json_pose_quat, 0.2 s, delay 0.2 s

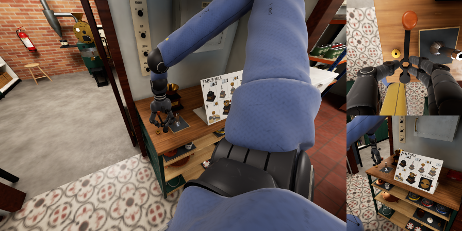R 514 -389 81, 0 0 -100, -42 -91 0, 21, tips 0 -22 175, 15 21 177, -15 21 177. Base. Head -46 40. Camera 113 -68 576, 53 -55 -65, -72 -70 0
{"arm": {"position": [0.514, -0.389, 0.081], "rotation": [0.000, -0.977, 0.212, -0.002], "gripper": 0.021, "thumb": [0.000, -0.022, 0.175], "index": [0.015, 0.021, 0.177], "middle": [-0.015, 0.021, 0.177]}, "base": [0.000, 0.000, 0.000], "head": [-0.802, 0.697]}

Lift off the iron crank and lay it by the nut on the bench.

{"arm": {"position": [0.507, -0.379, 0.066], "rotation": [0.000, -0.986, 0.170, -0.002], "gripper": 0.006, "thumb": [0.000, -0.008, 0.170], "index": [0.015, 0.009, 0.173], "middle": [-0.015, 0.009, 0.173]}}
